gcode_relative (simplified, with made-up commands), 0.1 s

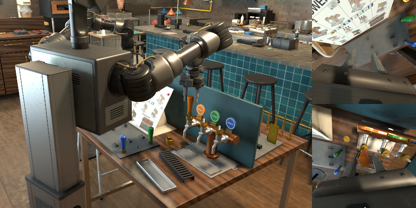R 563 -187 294, 0 0 -100, 16 -99 0, 44. L 610 261 312, 0 0 -100, -86 -51 0, 44. Base. Camera -696 -880 817, 76 54 -36, 59 -81 2

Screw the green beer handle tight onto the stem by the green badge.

T1 G91 G1 X0.0 Y0.9 Z1.8
